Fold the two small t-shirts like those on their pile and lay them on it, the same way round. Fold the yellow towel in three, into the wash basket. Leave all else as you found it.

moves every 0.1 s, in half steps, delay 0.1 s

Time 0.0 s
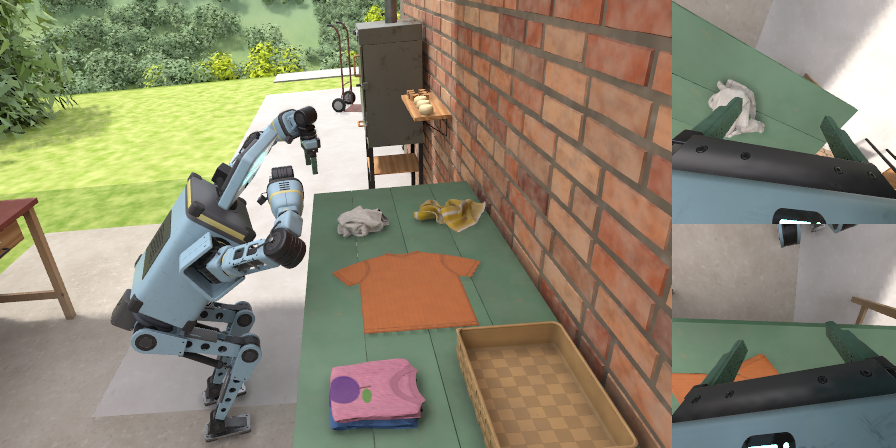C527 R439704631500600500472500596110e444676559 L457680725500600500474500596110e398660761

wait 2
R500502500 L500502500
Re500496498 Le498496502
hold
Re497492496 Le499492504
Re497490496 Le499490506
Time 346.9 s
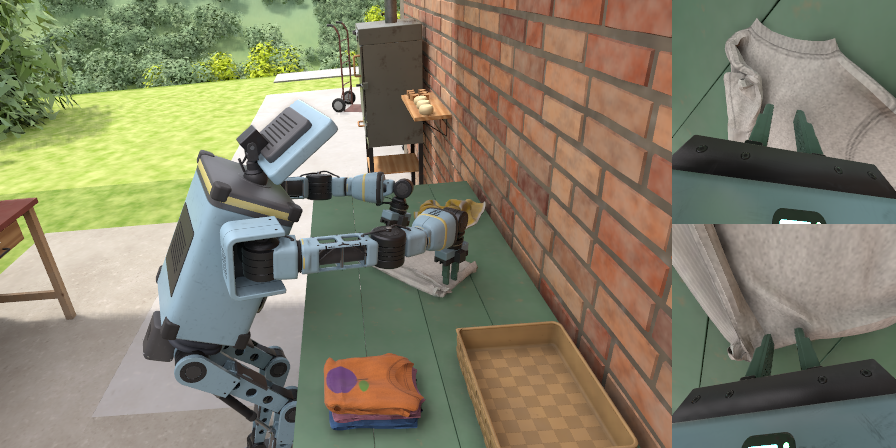C527 R569734586495600496577506563030e517668535 L526731644470592476571538559029e466675668

R504482508503500497500 L506480496507500492500
R504478508503500497500 L504480495505500491500
R502474507503500497500 L502476494505500491500
R500472506501500496500 L503476492507500494500
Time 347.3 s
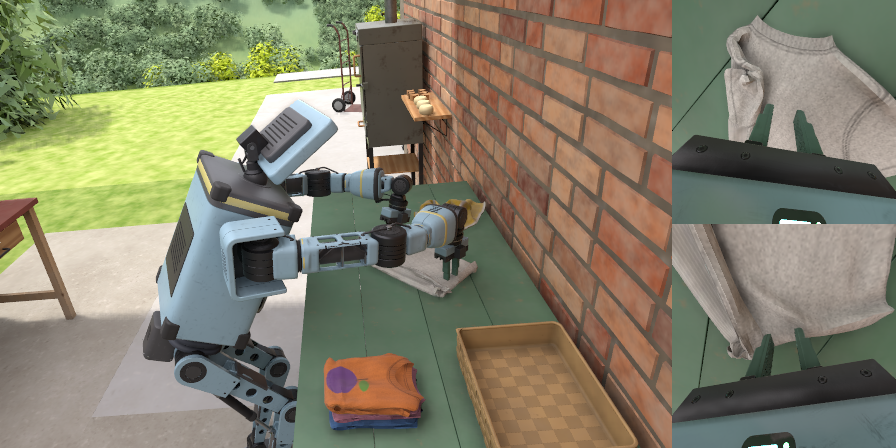C527 R570730588498600499578503563030e517667534 L527727643476595480573532560029e465672671

R500476504501500496500 L503478492506500496500
R501484503 L500484494504500495500
R500492500 L499492497
hold
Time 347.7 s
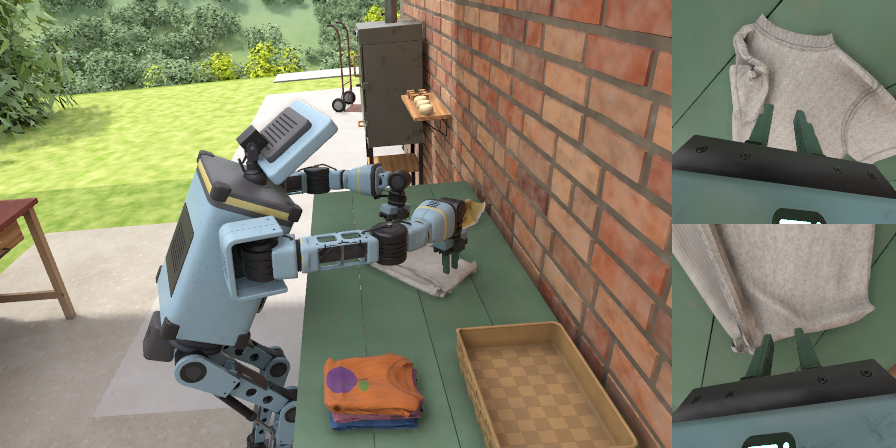C527 R570725589500600500578500563030e518664533 L527723641480597484575526561029e464670673

hold
hold
L491498490501500498497
L477496481504500495492
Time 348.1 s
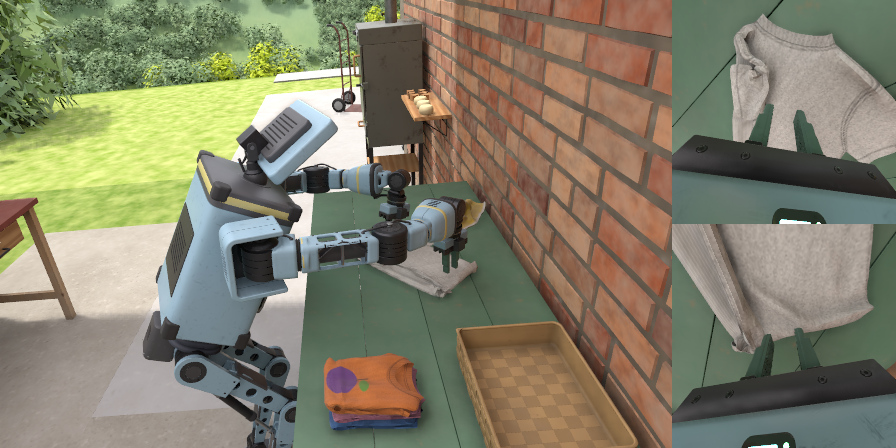C527 R570725589500600500578500563030e518664533 L527722641480597484575525562029e464670673

L464496472507500492500
L456496463508500490486
L453496459508500490500
L453498459508500490489e485498522
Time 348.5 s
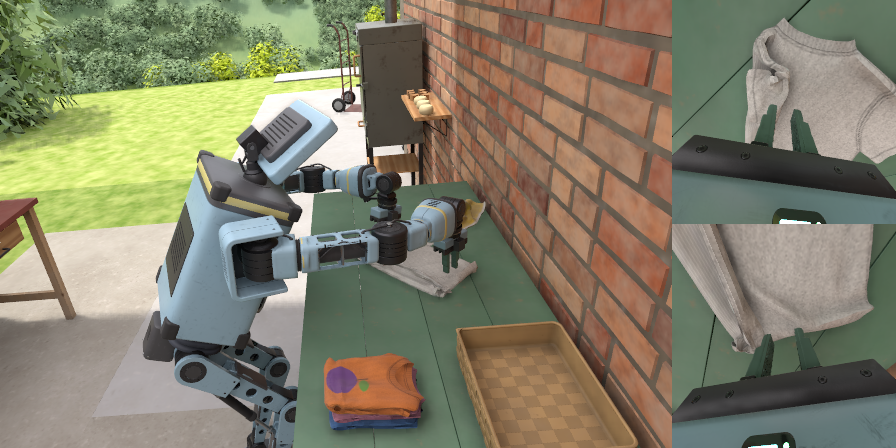C527 R570725589500600500578500563030e518664533 L519721634487599489576517563016e460672679

L454502462508500490500
L454504462508500490497
L453516461508500490500
L453528461507500492495
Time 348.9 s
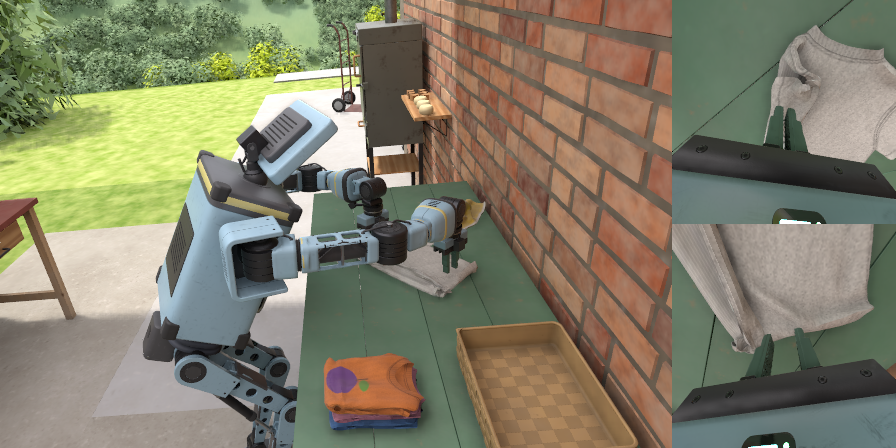C527 R570725589500600500578500563030e518664533 L509722626495600495577507563004e458672683

L464538470507500494500
L481544482504500495500
L493542495
L501536503
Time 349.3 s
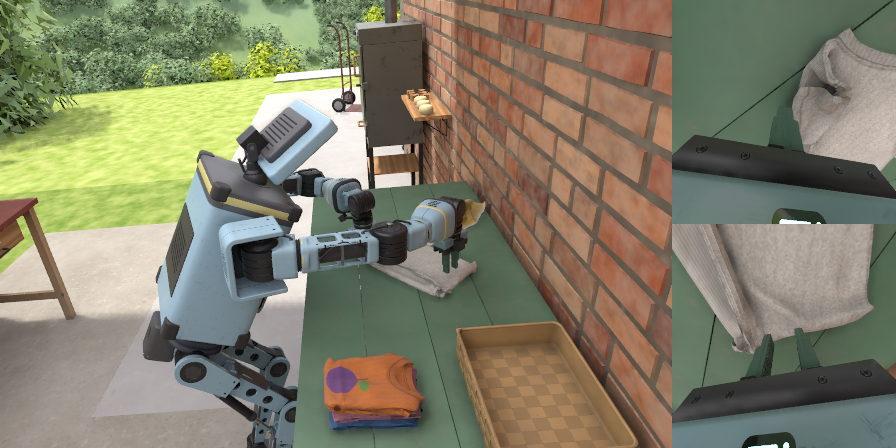C527 R570725589500600500578500563030e518664533 L502730620499600500577501564000e457676683

L510520508
L513508511
L522500517
L527500520
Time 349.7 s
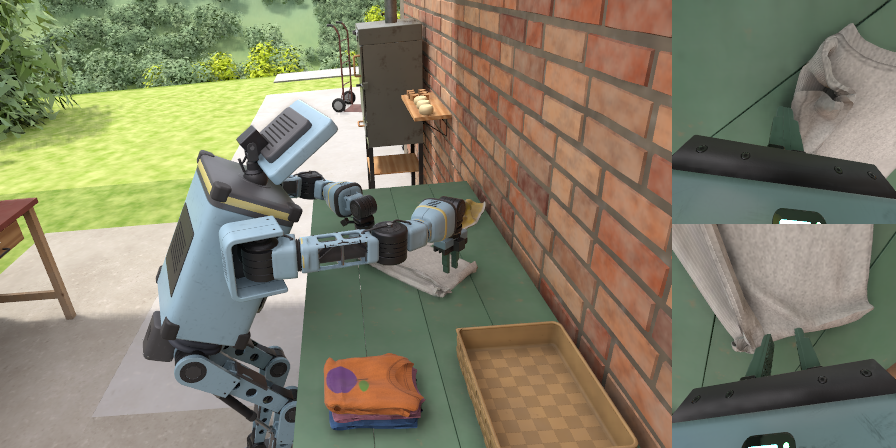C527 R570725589500600500578500563030e518664533 L504734622499600499577501564000e456679683

L530498524499500502500
L530498524497502503500
L530496524495502507500
L530494524493500508500e506488496
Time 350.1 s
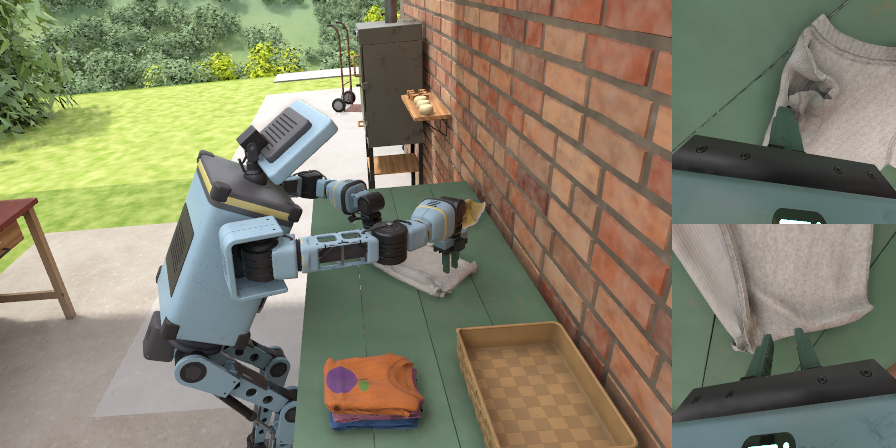C527 R570725589500600500578500563030e518664533 L511734627497600498578503563000e456678682

L530494524493498508500
L529496526495500507500
L528498523496500505500
L530498524496500505500
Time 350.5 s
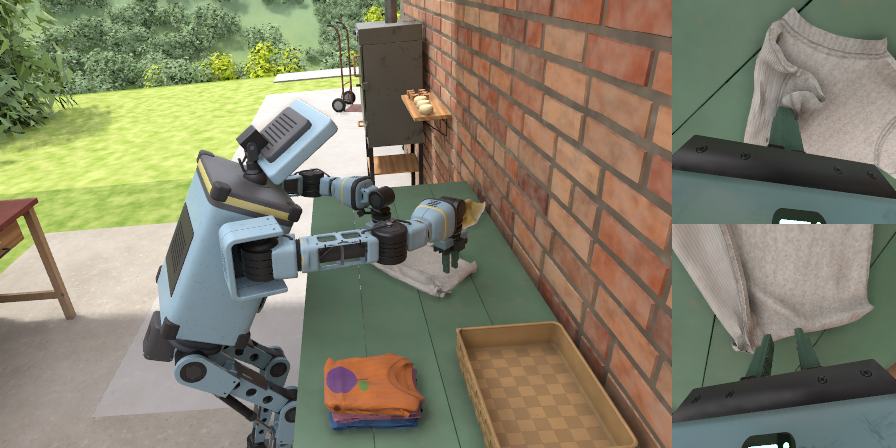C527 R570725589500600500578500563030e518664533 L517733633491599493577511563000e458676681

L530500524496500505500
L530500524496500505500
L530502524496500505500
L530502524497500503500
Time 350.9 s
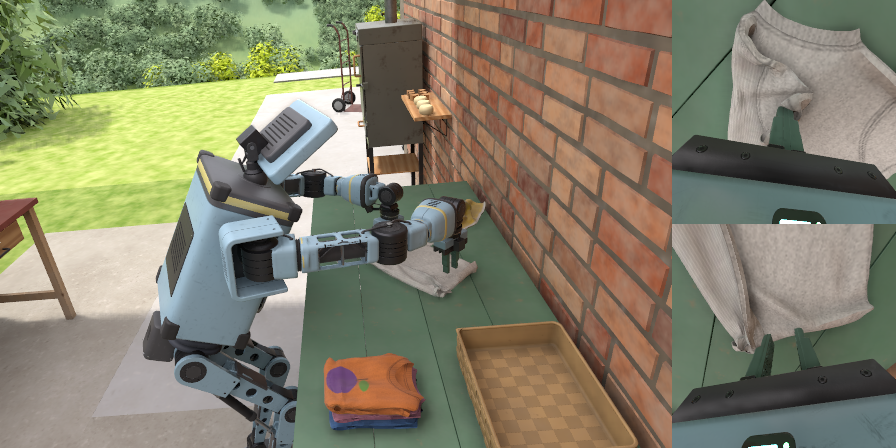C527 R570725589500600500578500563030e518664533 L524733638487599490576516562000e460676677

L530504524497500501500
L531504526
L531504526
L531502524
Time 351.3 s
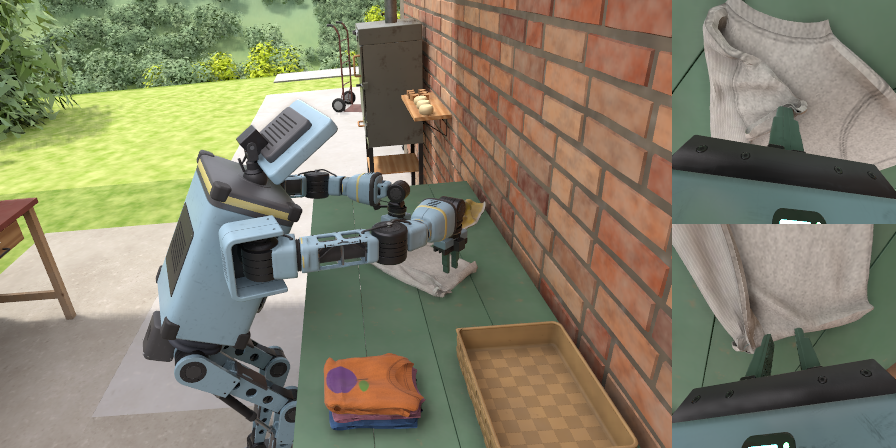C527 R570725589500600500578500563030e518664533 L530733643486598489576518562000e463675673

L528502521
L527500520
L523492519503500497500
L520482516507500494500
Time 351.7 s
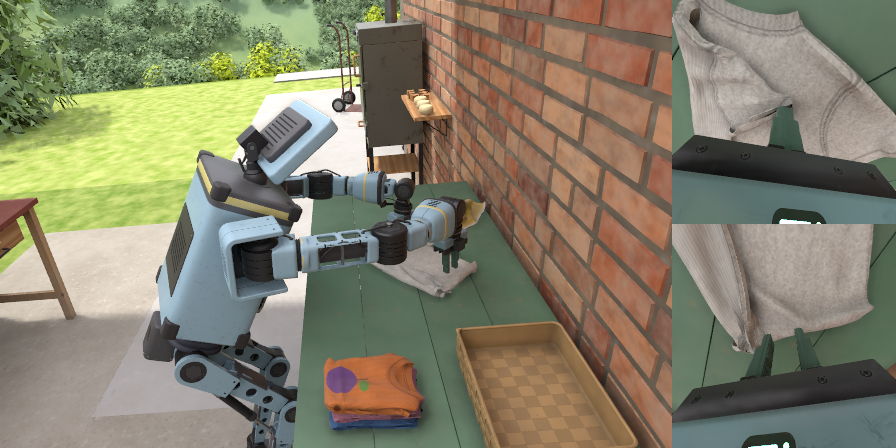C527 R570725589500600500578500563030e518664533 L536734648486598489576518562000e467673666

L516472514507500492500
L515464512505500493500
L512466509504500495500
L507474505504500495500
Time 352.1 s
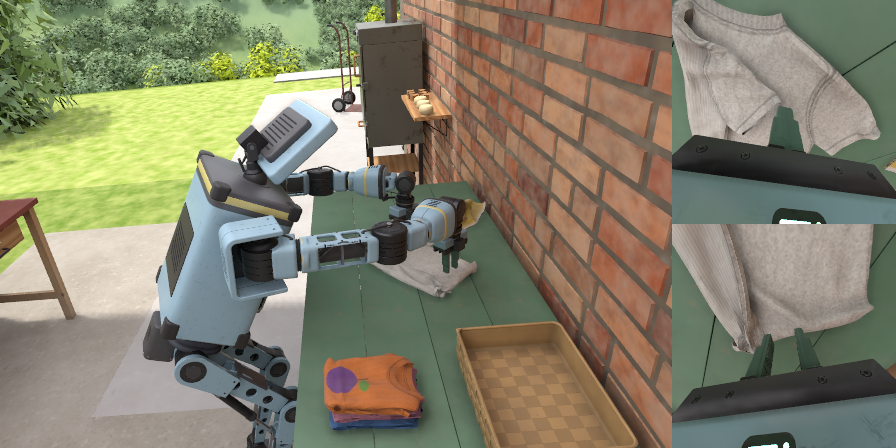C527 R570725589500600500578500563030e518664533 L540727651491599493577511563000e468670666

hold
L501496503
hold
hold
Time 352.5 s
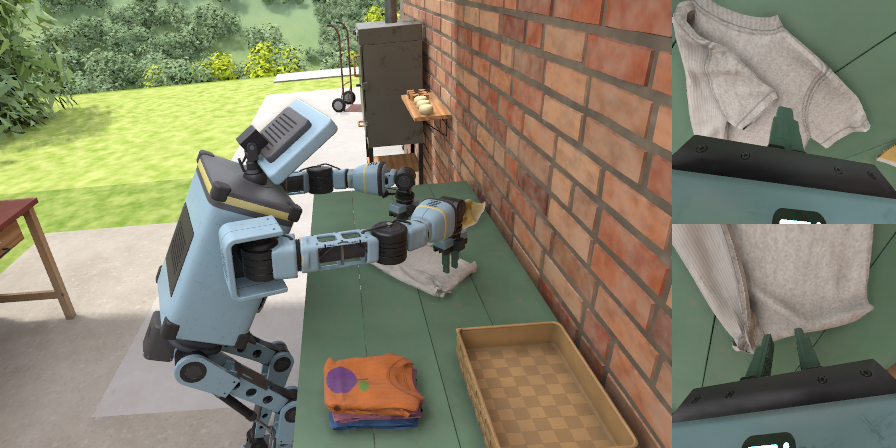C527 R570725589500600500578500563030e518664533 L540725651493600494577509563000e468668667

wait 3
B504504497
B510511493
B518518488
R502502505500500500500 B525524484
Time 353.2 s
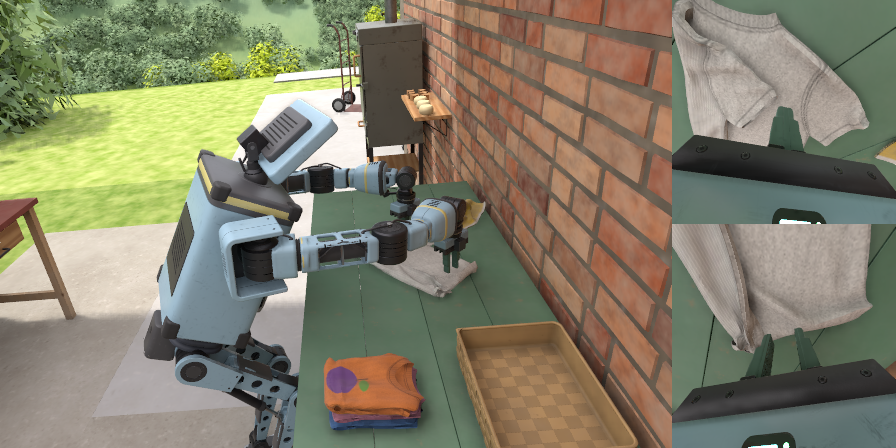C527 R570725589500600500578500563030e518664534 L541724651493600495578509563000e470668668

B530528481
B532531479
B533532478
B532532479
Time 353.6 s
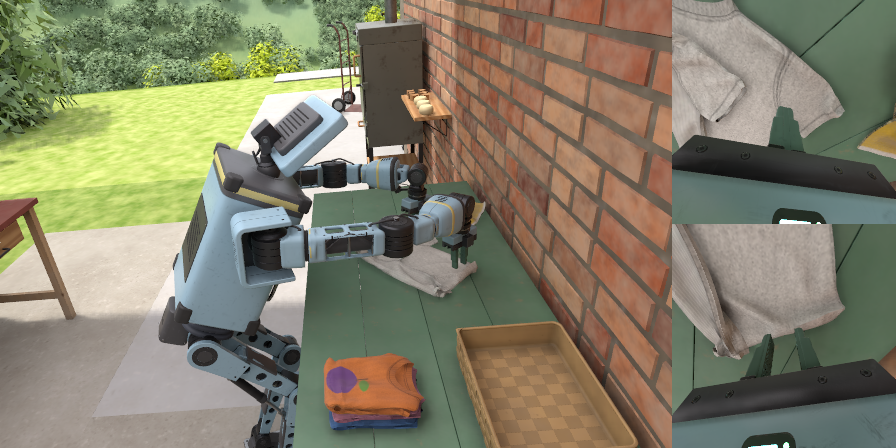C527 R579725595500600500582500558030e524664542 L554725659493600495581509558000e483668679

B529529480
B525524483
B519518487
B512512492
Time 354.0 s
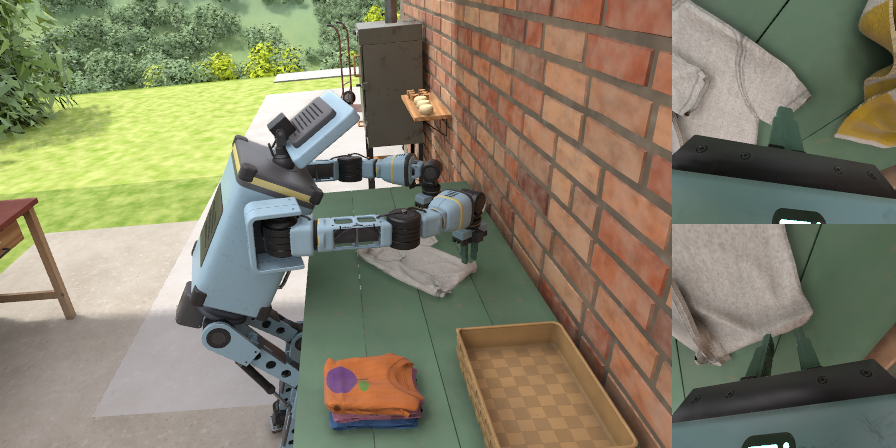C527 R589725601500600500585500553030e530664551 L567725667492600495584509553000e497668690

hold
hold
hold
hold
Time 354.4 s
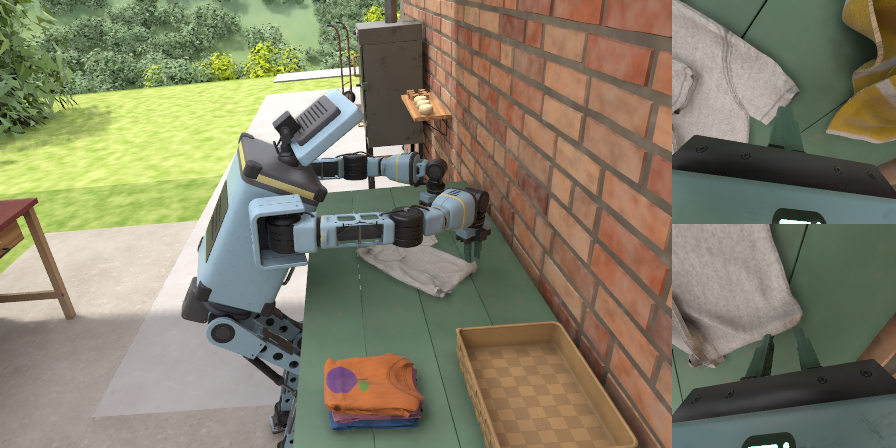C527 R591725602500600500586500552030e531664553 L570725668492600495585509552000e500668693

hold
hold
hold
hold
